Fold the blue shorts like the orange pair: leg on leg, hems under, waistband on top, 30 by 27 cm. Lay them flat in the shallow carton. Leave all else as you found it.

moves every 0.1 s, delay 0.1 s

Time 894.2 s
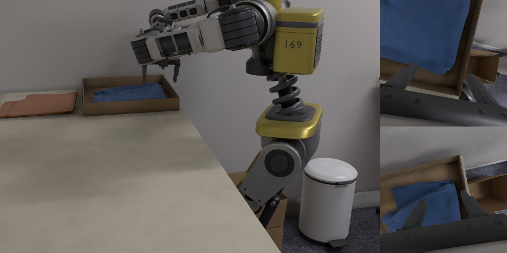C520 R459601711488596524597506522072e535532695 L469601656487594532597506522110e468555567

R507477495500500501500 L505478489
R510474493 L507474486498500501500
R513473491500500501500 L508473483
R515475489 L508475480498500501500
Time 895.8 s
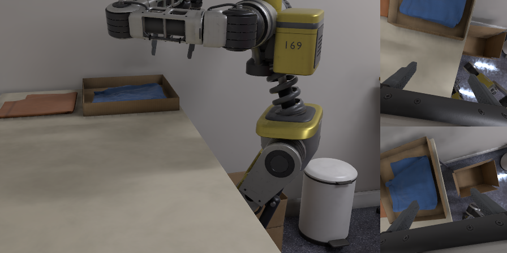C520 R494570685482597519597514521110e570524702 L482570614482597519597514521110e454533544

R507499494 L502499491e499490493
R503500497 Le500496498
R501500499
L500501500
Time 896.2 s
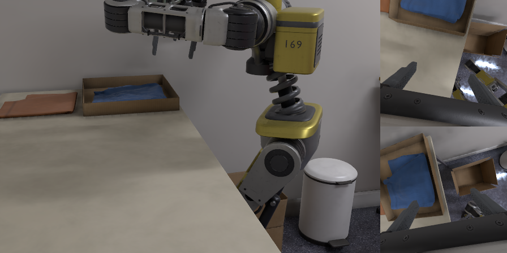C520 R498569681482597518597514521110e572524702 L483569609482597517597514521110e454529540

hold
L500500500
hold
hold
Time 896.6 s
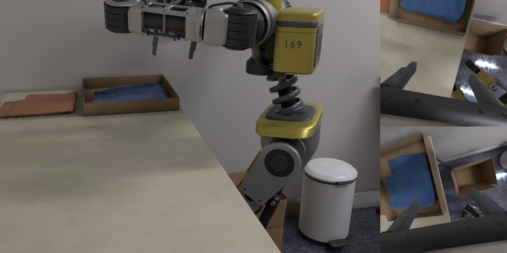C520 R498569682482597518597514521110e573524702 L483569609482597517597514521110e454529541

hold
hold
hold
hold
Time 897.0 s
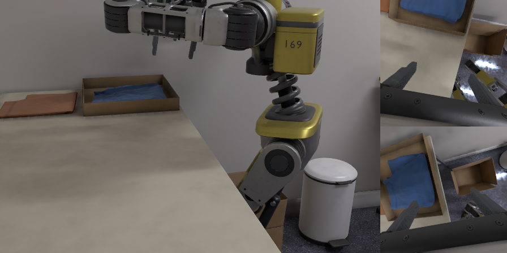C520 R498569682482597518597514521110e573524702 L483569609482597517597514521110e454529541

done
